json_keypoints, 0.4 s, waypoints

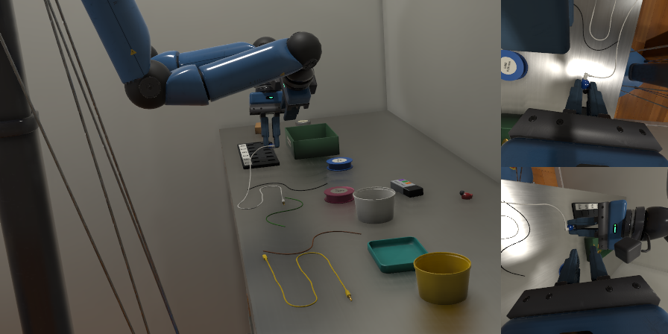R 502 -76 166, 2 74 -67, 5 67 74, 22. L 471 -8 77, -11 -29 -95, -98 17 6, 14. Base. Camera 65 -1629 473, 20 94 -26, 97 -23 -10
{"right": {"points": [499.4, -164.9, 246.2, 501.3, -90.3, 149.9, 503.4, -61.9, 181.1]}, "left": {"points": [483.6, 26.8, 190.9, 454.0, -5.0, 77.7, 487.9, -10.8, 75.7]}, "base": [0.0, 0.0, 0.000]}

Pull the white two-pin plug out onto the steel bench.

{"right": {"points": [501.1, -133.2, 216.9, 503.3, -58.6, 120.6, 505.4, -30.3, 151.9]}, "left": {"points": [500.8, 77.6, 186.1, 479.3, 13.2, 86.7, 499.2, 11.1, 85.8]}, "base": [0.5, -0.5, 0.001]}
